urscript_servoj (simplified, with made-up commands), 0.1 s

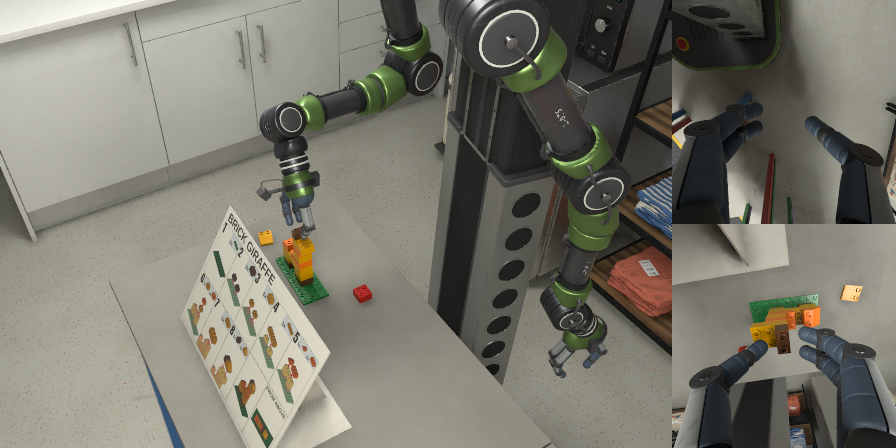R joints -18 -25 121 37 -88 101, 286 -92 973, 2 -3 -100, 12 -99 4, 34, tips 0 -27 145, 12 24 147, -12 24 146. L joints -7 -41 43 0 -43 0, -239 262 684, -2 0 -100, -99 13 2, 46, tips 0 32 145, 12 -31 147, -12 -31 147. Torso joints 814. Base. Camera 551 972 1985, -23 -70 -68, -95 33 -2
right: servoj([-0.3055, -0.4355, 2.1123, 0.6477, -1.5299, 1.7704])
right: rq_move(187)
right: set_thumb([0.000, -0.027, 0.145])
right: set_index([0.012, 0.024, 0.147])
right: set_middle([-0.012, 0.024, 0.146])
left: servoj([-0.1275, -0.7184, 0.7460, -0.0059, -0.7448, -0.0009])
left: rq_move(161)
left: set_thumb([0.000, 0.032, 0.145])
left: set_index([0.012, -0.031, 0.147])
left: set_middle([-0.012, -0.031, 0.147])
set_torso([0.814])
set_base([0.000, 0.000, 0.0000])

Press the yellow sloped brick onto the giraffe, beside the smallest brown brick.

right: servoj([-0.2661, -0.4502, 2.1549, 0.6758, -1.6792, 1.6072])
right: rq_move(162)
right: set_thumb([0.000, -0.032, 0.145])
right: set_index([0.012, 0.031, 0.146])
right: set_middle([-0.012, 0.031, 0.147])
left: servoj([-0.1273, -0.7175, 0.7444, -0.0061, -0.7439, -0.0008])
left: rq_move(162)
